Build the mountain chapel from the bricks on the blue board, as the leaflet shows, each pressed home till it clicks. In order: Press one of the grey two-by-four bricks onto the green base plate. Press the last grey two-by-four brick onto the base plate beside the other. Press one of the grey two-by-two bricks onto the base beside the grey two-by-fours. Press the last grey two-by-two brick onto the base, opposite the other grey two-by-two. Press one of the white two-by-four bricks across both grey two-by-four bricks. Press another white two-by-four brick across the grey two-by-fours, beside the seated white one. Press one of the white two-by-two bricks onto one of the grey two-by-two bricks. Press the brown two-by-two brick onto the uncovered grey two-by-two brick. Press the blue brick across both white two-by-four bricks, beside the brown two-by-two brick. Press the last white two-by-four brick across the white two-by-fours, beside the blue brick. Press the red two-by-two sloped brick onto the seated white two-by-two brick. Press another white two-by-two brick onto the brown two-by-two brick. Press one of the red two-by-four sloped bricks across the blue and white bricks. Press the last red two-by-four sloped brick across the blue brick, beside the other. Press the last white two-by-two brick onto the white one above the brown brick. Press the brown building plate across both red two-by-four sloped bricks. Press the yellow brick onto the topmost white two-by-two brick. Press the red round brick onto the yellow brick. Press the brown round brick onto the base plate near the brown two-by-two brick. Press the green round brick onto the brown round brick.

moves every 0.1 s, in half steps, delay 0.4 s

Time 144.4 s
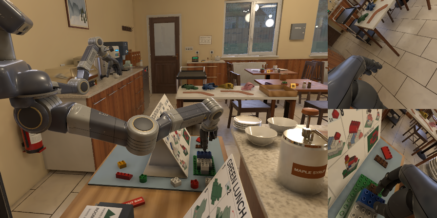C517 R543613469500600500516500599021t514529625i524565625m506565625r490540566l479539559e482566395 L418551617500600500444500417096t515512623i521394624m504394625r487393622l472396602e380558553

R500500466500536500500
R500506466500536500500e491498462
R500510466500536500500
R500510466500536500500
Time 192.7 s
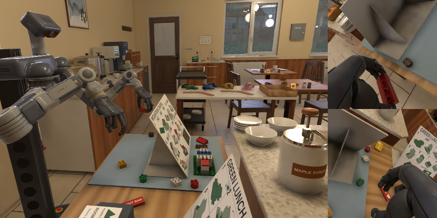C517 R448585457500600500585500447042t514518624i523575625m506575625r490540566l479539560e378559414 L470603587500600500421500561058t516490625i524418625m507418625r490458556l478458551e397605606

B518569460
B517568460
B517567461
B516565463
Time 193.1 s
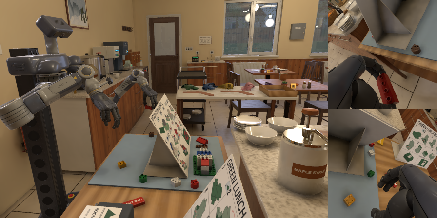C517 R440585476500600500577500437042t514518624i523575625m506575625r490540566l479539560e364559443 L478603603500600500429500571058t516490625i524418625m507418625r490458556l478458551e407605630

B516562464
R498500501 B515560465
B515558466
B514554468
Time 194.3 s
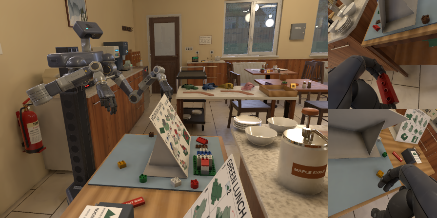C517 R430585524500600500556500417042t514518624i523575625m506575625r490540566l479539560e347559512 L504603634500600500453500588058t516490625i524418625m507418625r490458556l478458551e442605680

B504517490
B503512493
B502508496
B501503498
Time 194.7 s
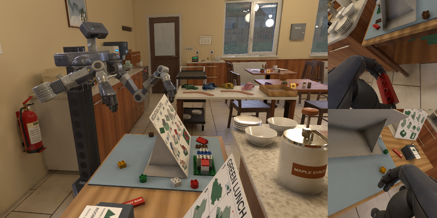C517 R430585533500600500551500414042t514518624i523575625m506575625r490540566l479539560e347559526 L509603639500600500458500591058t516490625i524418625m507418625r490458556l478458551e451605688

B503503495
B508506487
B514510479
B519514471
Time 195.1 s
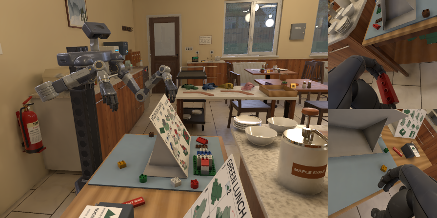C517 R430585536500600500549500413042t514518624i523575625m506575625r490540566l479539560e347559532 L511603641500600500460500591058t516490625i524418625m507418625r490458556l478458551e455605692

B525518463
B530522455
B535525449
B539527442
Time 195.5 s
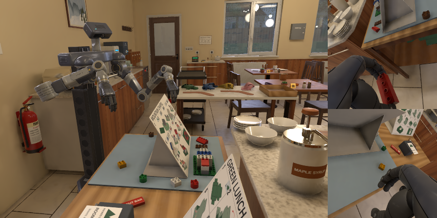C517 R429586535500600501544500410042t514518624i523575625m506575625r490540566l479539560e346559536 L516603634500600500465500594058t516490625i524418625m507418625r490458556l478458551e463605689

B543529437
B546532432
B549534428
B551535424
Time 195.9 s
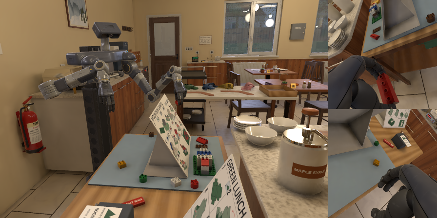C517 R427585533500600500530500404042t514518624i523575625m506575625r490540566l479539560e345559547 L529603618500600500480500598058t516490625i524418625m507418625r490458556l478458551e485604680

B554536421
B555536420
B555536419
B555537419
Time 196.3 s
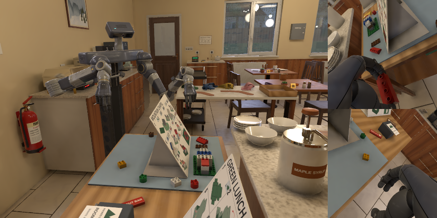C517 R424585531500600500508500400042t514518624i523575625m506575625r490540566l479539560e347559563 L542603591500600500502500600058t516490625i524418625m507418625r490458556l478458551e513604661

B555537420
B553536423
B551534425
B549533428
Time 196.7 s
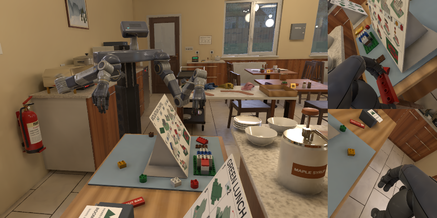C517 R420585529500600500486500401042t514518624i523575625m506575625r490540566l479539560e351559575 L548603562500600500524500597058t516490625i524418625m507418625r490458556l478458551e532604641

B546531433
B542529438
B537526444
B533524450
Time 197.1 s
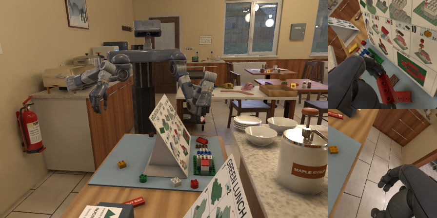C517 R416585529500600500463500407042t514518624i523575625m506575625r490540566l479539560e360559590 L549603530500600500546500589058t516490625i524418625m507418625r490458556l478458551e551605610

B528521457
B523517465
B518513473
B513509481
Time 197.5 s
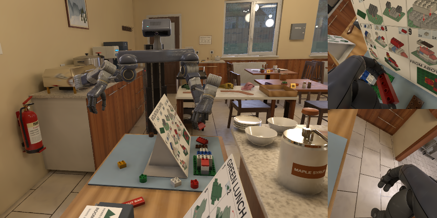C517 R413585529500600500445500417042t514518624i523575625m506575625r490540566l479539560e371560602 L542603504500600500563500577058t516490625i524418625m507418625r490458556l478458551e562605577

B507505489
hold
hold
hold
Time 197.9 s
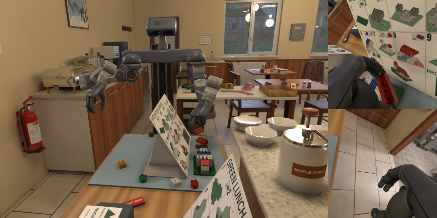C517 R411585529500600500438500422042t514518624i523575625m506575625r490540566l479539560e376560605 L538603492500600500570500572058t516490625i524418625m507418625r490458556l478458551e564605564

hold
hold
hold
hold
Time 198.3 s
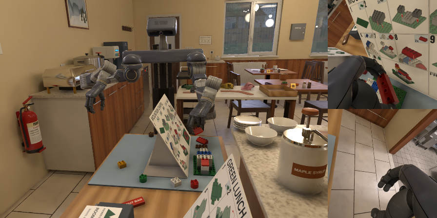C517 R410585530500600500437500422042t514518624i523575625m506575625r490540566l479539560e376560606 L537603492500600500570500571058t516490625i524418625m507418625r490458556l478458551e564605563

hold
L505500493500494500500
L509502482500488500500
L513502467500480500500
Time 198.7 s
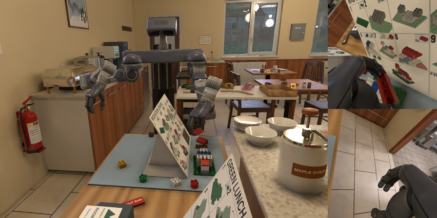C517 R410586529500600500437500422042t514518624i523575625m506575625r490540566l479539560e376559605 L537603492500600500570500571058t516490625i524418625m507418625r490458556l478458551e564605563

L516504455500472500500
L517506448498468500500
L517510448498466500500
L519512448500466500500
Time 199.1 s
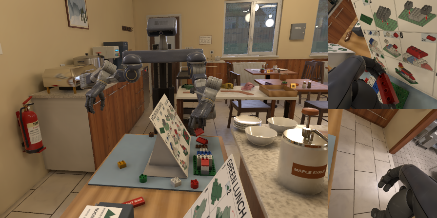C517 R410586529500600500437500422042t514518624i523575625m506575625r490540566l479539560e376559605 L539604487500600500564500577058t516490625i524418625m507418625r490458556l478458551e564604562

L520514450500468500500
L518516452498468500500
L515520455498468500500
L511526470498472498500
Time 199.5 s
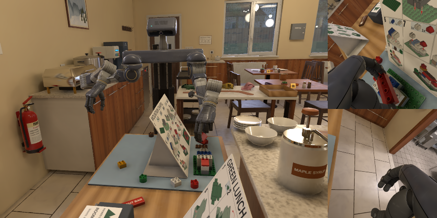C517 R410586529500600500437500422042t514518624i523575625m506575625r490540566l479539560e376559605 L542606477500600500545500589058t516490625i524418625m507418625r490458556l478458551e563602560

L507528484498478498500
L503522495498486500500
L502514500498492500500
L502506502500496500500
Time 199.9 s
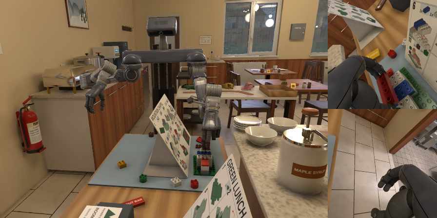C517 R410586529500600500437500422042t514518624i523575625m506575625r490540566l479539560e376559605 L546611466500600500520500598058t516490625i524418625m507418625r490458556l478458551e561599557

L502500502500498500500
hold
hold
L502504502
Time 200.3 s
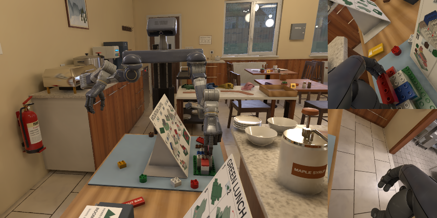C517 R410586529500600500437500422042t514518624i523575625m506575625r490540566l479539560e376559605 L546615465500600500513500599058t516490625i524418625m507418625r490458556l478458551e561600558

L502508502500502500500
L502510502
L502508502
L502504502
L502502502
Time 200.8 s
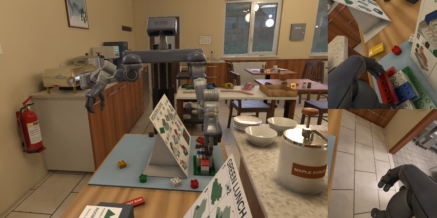C517 R410586529500600500437500422042t514518624i523575625m506575625r490540566l479539560e376559605 L546615465500600500513500599058t516490625i524418625m507418625r490458556l478458551e561600558

L503504504
L503504504
L502508502
L502516502
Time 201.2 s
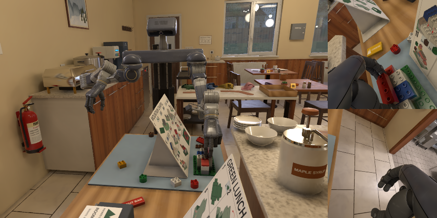C517 R410586529500600500437500422042t514518624i523575625m506575625r490540566l479539560e376559605 L546617464500600500513500599058t516490625i524418625m507418625r490458556l478458551e561601558

L503520504
L503524504
L502526502
hold
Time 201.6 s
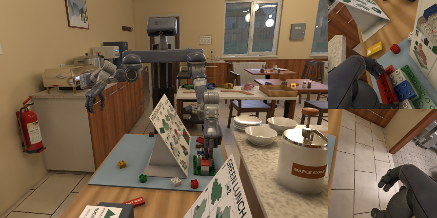C517 R410585530500600500437500422042t514518624i523575625m506575625r490540566l479539560e376559605 L546617464500600499513501599058t516490625i524418625m507418625r490458556l478458551e561601559

hold
L503516504
L503506504t501473496i499512499m499513497r500499500
L503502504t500491500i500504500m500505500r500499500
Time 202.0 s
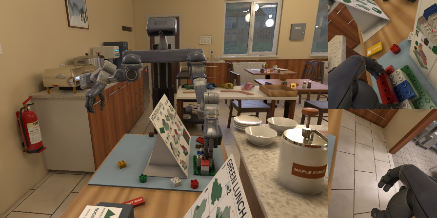C517 R410585530500600500437500422042t514518624i523575625m506575625r490540566l479539560e376559605 L546618464500600499513501599058t516491625i524418625m507419625r490458556l478458551e561601559

L503500504t500501500i500499500m500499500r500501500
Lt500502500i500498500m500498500r500501500
Lt500503500i500497500m500497500
Lt500504500i500496500m500496500
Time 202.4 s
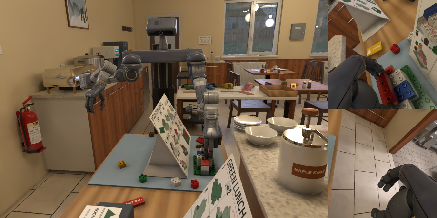C517 R410586529500600500437500422042t514518624i523575625m506575625r490540566l479539560e376559605 L546617464500600500513500599058t516491625i524418625m506419625r490458556l478458551e561601558

Lt500507500i500490500m500490500r500500503l500502503
Lt499505500i499489500m500492500r500501503l500501503
Li499493500m500495500r500501507l500501504
Lt499500500i500499500
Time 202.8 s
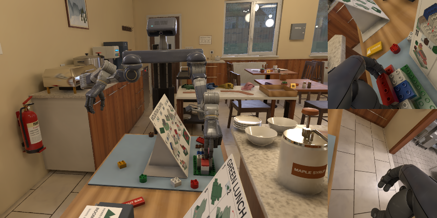C517 R410585529500600500437500422042t514518624i523575625m506575625r490540566l479539560e376559605 L546618464500600500513500599064t516494625i524415625m507415625r490458556l478458551e561601559

L500494502t500499500i500502500l501503504
L500472502r500500502l501502503
L503452504500498500500t500497500i500504500m500504500r500500503l501501504
L505462503500486500500t500489500i500511500m500512500
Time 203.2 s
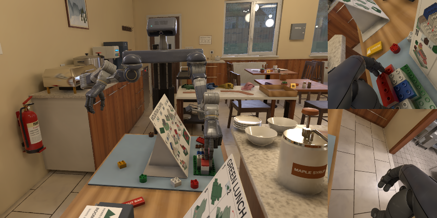C517 R410585529500600500437500422042t514518624i523575625m506575625r490540566l479539560e376559605 L546618464500600500513500599079t515500625i524405625m507407625r490459560l478459554e561601559

L507486503500472500500t500489500i500512500m500512500
L509498503500466500500t500489500i500512500m500512500
L509500503500468500500t500490500i500512500m500512500
L505500503500480500500t500490500i500512500m500512500
